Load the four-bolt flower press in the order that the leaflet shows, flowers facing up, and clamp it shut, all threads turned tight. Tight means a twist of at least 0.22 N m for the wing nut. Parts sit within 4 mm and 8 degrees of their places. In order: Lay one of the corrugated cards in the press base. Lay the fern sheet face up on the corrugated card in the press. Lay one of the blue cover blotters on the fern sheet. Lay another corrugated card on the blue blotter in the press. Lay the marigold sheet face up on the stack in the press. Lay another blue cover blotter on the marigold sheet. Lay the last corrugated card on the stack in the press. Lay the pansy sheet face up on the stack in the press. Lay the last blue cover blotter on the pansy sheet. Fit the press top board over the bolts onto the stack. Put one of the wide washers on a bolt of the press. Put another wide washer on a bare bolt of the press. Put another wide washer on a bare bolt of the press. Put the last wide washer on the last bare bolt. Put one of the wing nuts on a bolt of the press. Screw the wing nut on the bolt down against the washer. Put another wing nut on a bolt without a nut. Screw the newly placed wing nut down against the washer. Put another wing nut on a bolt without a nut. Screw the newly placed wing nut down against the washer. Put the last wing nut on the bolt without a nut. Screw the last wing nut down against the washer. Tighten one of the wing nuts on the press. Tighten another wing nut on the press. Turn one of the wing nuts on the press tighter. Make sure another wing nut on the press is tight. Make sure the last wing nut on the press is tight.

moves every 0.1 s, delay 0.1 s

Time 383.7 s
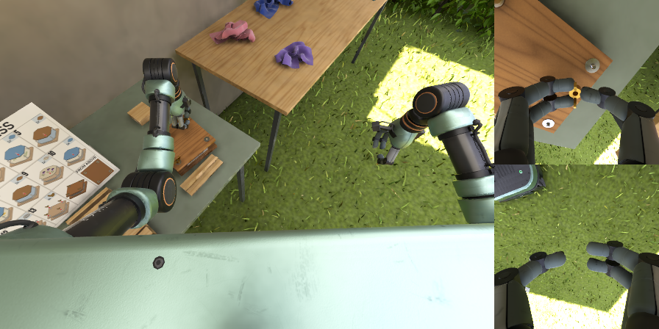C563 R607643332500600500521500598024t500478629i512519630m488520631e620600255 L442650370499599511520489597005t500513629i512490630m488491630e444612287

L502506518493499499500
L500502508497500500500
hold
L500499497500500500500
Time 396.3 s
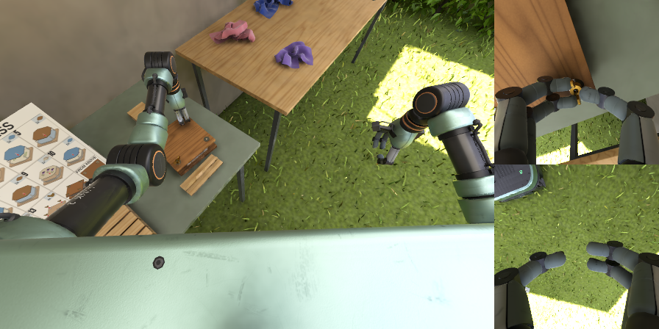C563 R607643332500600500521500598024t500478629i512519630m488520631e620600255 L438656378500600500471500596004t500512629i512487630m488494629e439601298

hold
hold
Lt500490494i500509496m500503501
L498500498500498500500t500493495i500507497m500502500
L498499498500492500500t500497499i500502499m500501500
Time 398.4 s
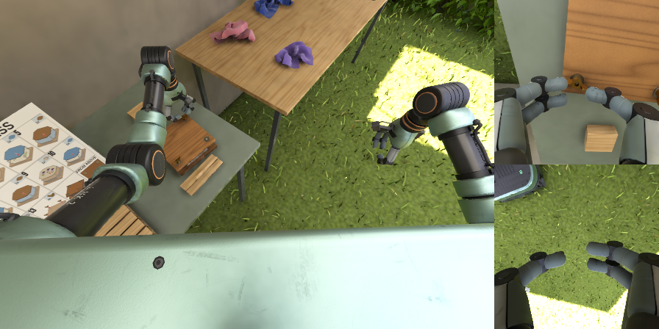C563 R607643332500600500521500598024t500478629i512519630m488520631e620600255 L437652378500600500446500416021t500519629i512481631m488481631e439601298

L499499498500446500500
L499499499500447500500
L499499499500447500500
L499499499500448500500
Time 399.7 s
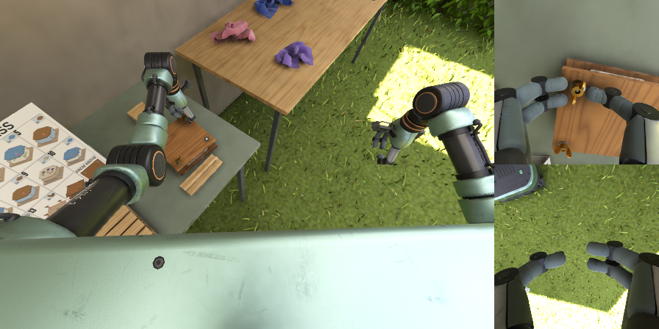C563 R607643332500600500521500598024t500478629i512519630m488520631e620600255 L437656378500600500581500442021t500519629i512481631m488481631e439601298

Li500505500m500505500
L500499499500501500500t500497500i500505500m500505500
L500499499500502500500t500502500i500505500m500505500
L499499499i500505500m500501500
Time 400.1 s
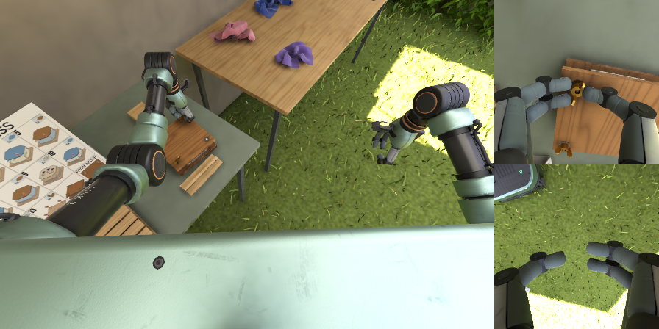C563 R607643332500600500521500598024t500478629i512519630m488520631e620600255 L437656378500600500581500441012t500515629i512486631m488486631e439601298

L499499499500501499500i500505500
L499499498500505499500i500505500m500499499
L499499498500525500500t500499500i500503500m500501500
L500499498501546500500t500495498i500502498m500504498
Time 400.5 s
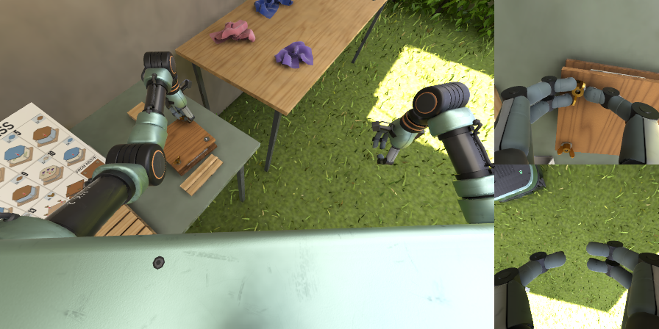C563 R607643332500600500521500598024t500478629i512519630m488520631e620600255 L437656378500600500578500437010t500517629i512492631m488487631e439601298

L500500498500555500500t500492496i500504496m500507497
L499500498500557500500t500491496i500505496m500507497
L499499499500557500500t500495498m500504499
L499499499500558500500m500501499
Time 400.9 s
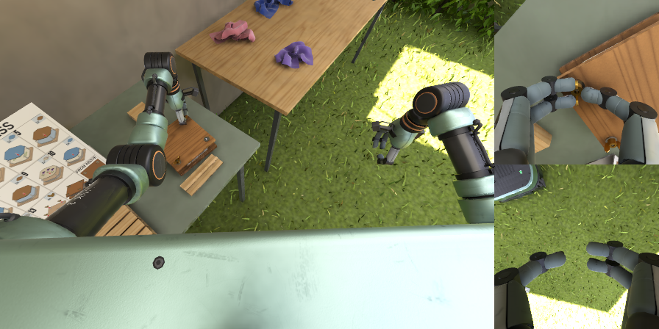C563 R607643332500600500521500598024t500478629i512519630m488520631e620600255 L438656378500600500514500401004t500514628i512492630m488493629e439601298

L499499499500556500500i500506497
L499499499500557500500t500495498i500507497m500503499
L499499499501557500500
L499499499501558500500
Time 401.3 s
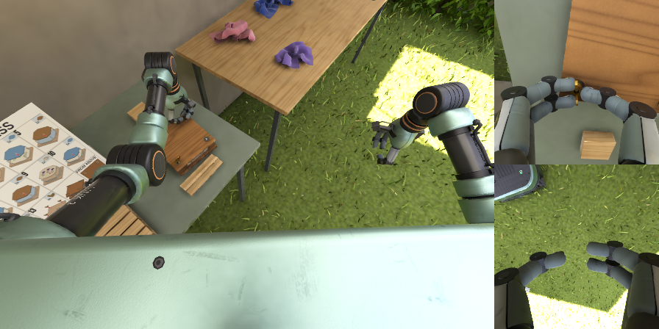C563 R607643332500600500521500598024t500478629i512519630m488520631e620600255 L438656378500600500434500425004t500514628i512492631m488493629e439601298

L499500499500558500500
L499500499500556500500
L498500499500558500500
L498500499500558500500i500508496
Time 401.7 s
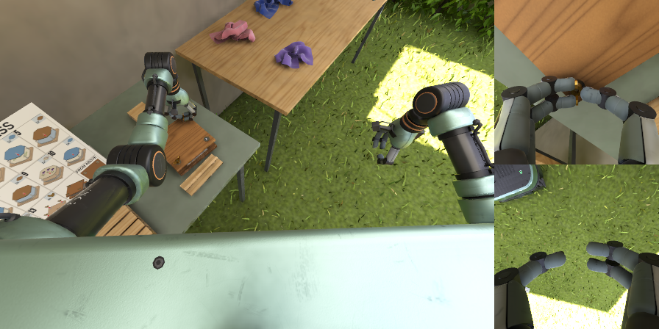C563 R607643332500600500521500598024t500478629i512519630m488520631e620600255 L438656378500600500400500500004t500513629i512492631m488493629e439601298

L498500499500557500500t500494498m500503498
L498500499500558500500t500493497i500509496m500504498
L498500499500557500500t500492496i500510495m500505497
L498500499500553500500
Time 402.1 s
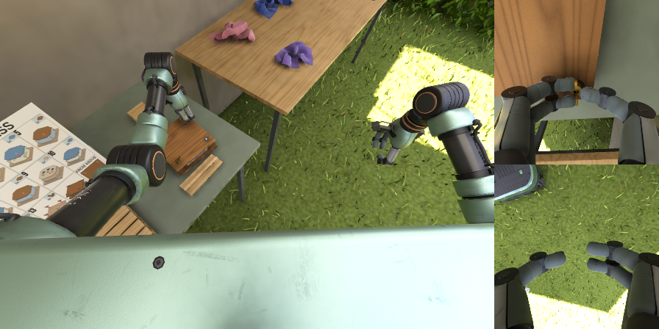C563 R607643332500600500521500598024t500478629i512519630m488520631e620600255 L437656378500600500436500577004t500513629i512491631m488493629e439601298

L498500499500533500500m500506497
L498500499500512500500
hold
hold
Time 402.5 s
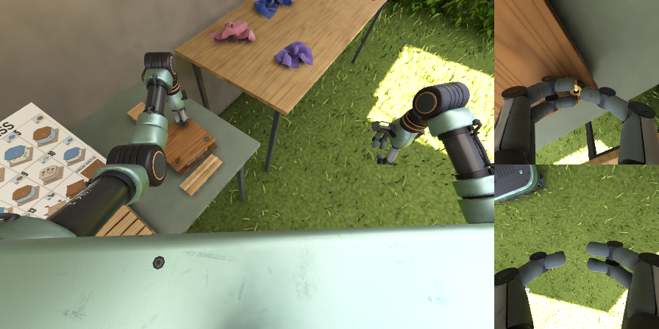C563 R607643332500600500521500598024t500478629i512519630m488520631e620600255 L437656378500600500482500598004t500513629i512492631m488493629e439601298

hold
L498499499500498500500t500493497m500505497
L498497499500495500500t500497499i500505498m500502499
L498491499500489499500t500501500i500499500m500499500
L498486499500481499500t500502500i500498500m500498500
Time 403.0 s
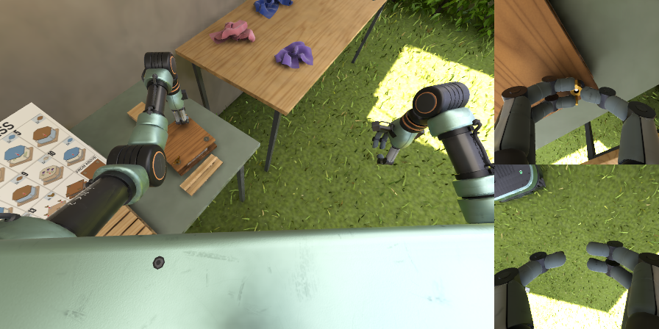C563 R607643332500600500521500598024t500478629i512519630m488520631e620600255 L437656378500600500480500598004t500513629i512492631m488493629e439601298

L499487499500466500500t500503499i500496499m500497499
L500494499500452500500t500505500i500495500m500497500
L500498499500446500500t500506500i500491500m500492501
L500499499500445500500t500503500m500492501
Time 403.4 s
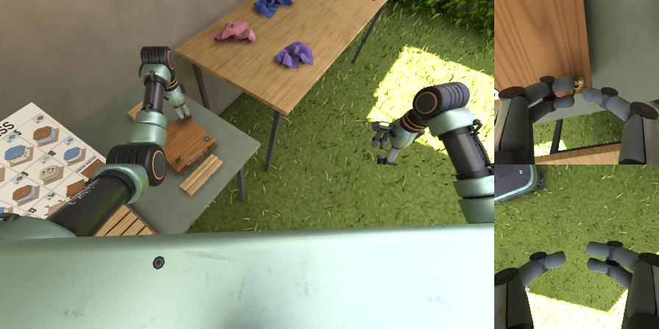C563 R607643332500600500521500598024t500478629i512519630m488520631e620600255 L437652378500600500435500576010t500516629i512489631m488490629e439601298

L500500499500443499500
L499500498500444499500
L498499498500443500500i500499499
L499499499500443500500
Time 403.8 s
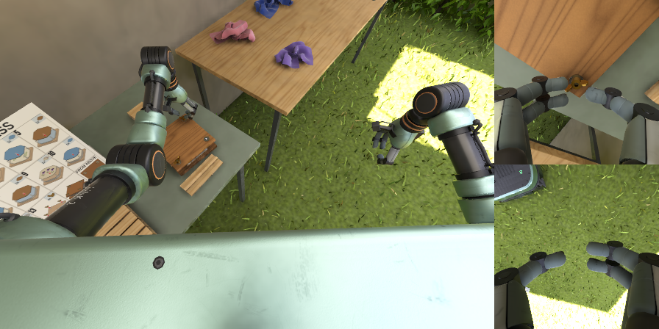C563 R607643332500600500521500598024t500478629i512519630m488520631e620600255 L437652378500600500400500504020t500519629i512482631m488482630e439601298

L500499499500445500500
L500499499500444500500
L499499499500444500500
L499499499500444500500
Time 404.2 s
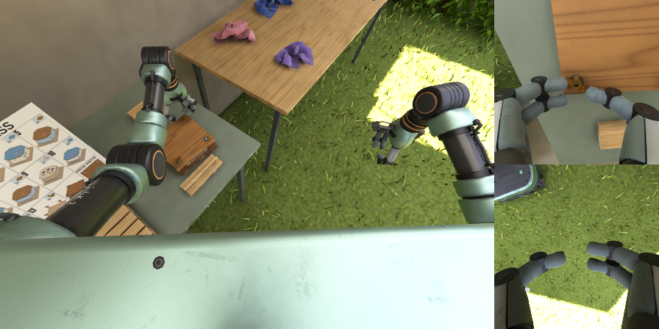C563 R607643332500600500521500598024t500478629i512519630m488520631e620600255 L437652378500600500431500427021t500519629i512481630m488482630e439601298

L499499498500444500500
L499499498500444500500
L499499499501445499500
L499499499501444500500
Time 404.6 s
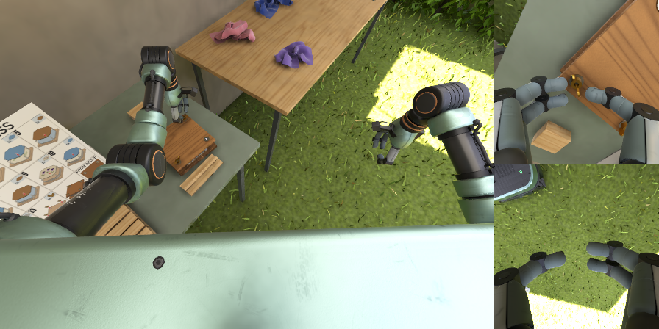C563 R607643332500600500521500598024t500478629i512519630m488520631e620600255 L437652378500600500498500400021t500519629i512481630m488482630e439600298

L499500499500444500500
L500499499500444500500
L499499499500444500500
L500499498500444500500
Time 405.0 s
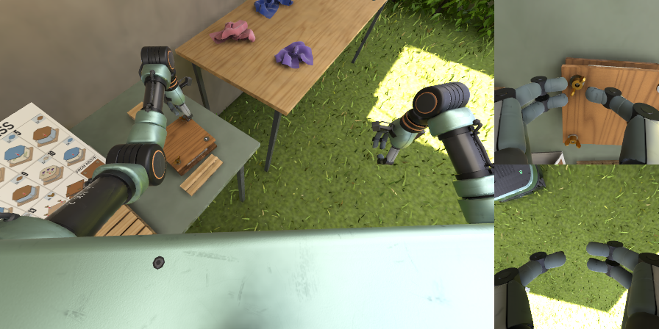C563 R607643332500600500521500598024t500478629i512519630m488520631e620600255 L437652378500600500580500440021t500519629i512481630m488482630e439601298

L499499498500444500500
L499499499500444500500
L499499499500443500500
L499499499501443500500
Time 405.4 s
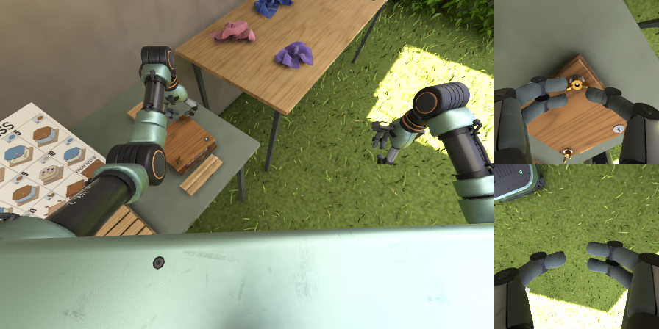C563 R607643332500600500521500598024t500478629i512519630m488520631e620600255 L437652378500600500598500519021t500519629i512481630m488482630e439600298

L499499499501445500500
L499499499500445500500
L499499499500445500500
L500505498500458500500
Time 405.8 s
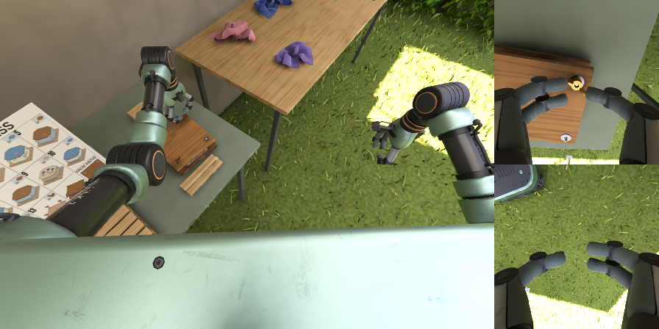C563 R607643332500600500521500598024t500478629i512519630m488520631e620600255 L437652378500600500552500586021t500519629i512481630m488482630e439601298

L500513498500478500500
L499512499500492499500
hold
hold
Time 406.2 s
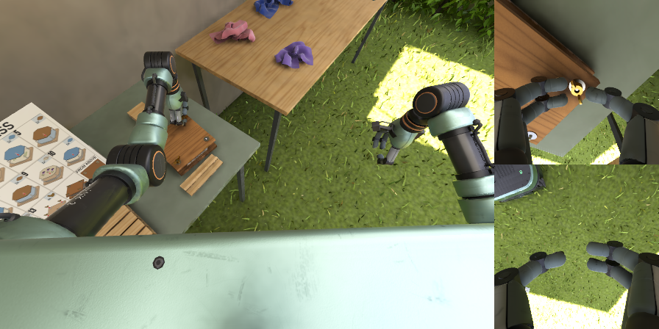C563 R607643332500600500521500598024t500478629i512519630m488520631e620600255 L437656378500600500513500599021t500519629i512481630m488482630e439601298

hold
L500499498t500498500i500501500m500501500
L500499498500501500500t500495500i500505500m500505500
hold
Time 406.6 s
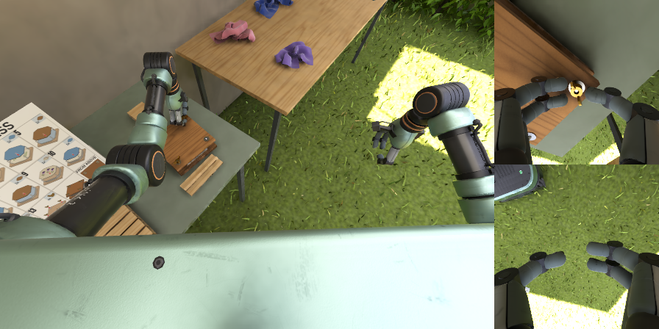C563 R607643332500600500521500598024t500478629i512519630m488520631e620600255 L437656378500600500513500599019t500518629i512482630m488482630e439601298

L499499499500502500500i500505500m500505500
Lt500497500i500505500m500505500
L499499499500501500500i500500501m500505500
L499499499500501500500t500502500i500499500m500505500
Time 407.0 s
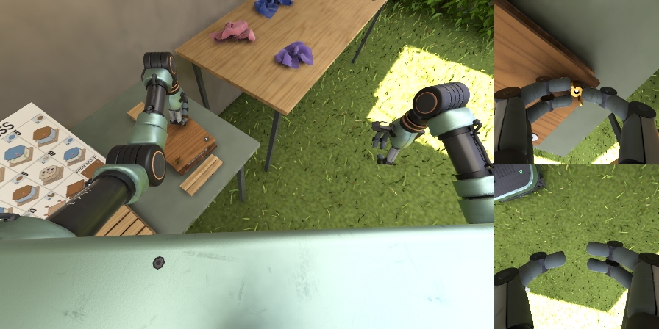C563 R607643332500600500521500598024t500478629i512519630m488520631e620600255 L437656378500600500515500599010t500514629i512486631m488488630e439601298

L499500499500506500500m500505500
L499500499501525500500m500505500
L499499499501545500500t500498500i500502499m500501500
L499499500500554500500t500494498i500506498m500502498
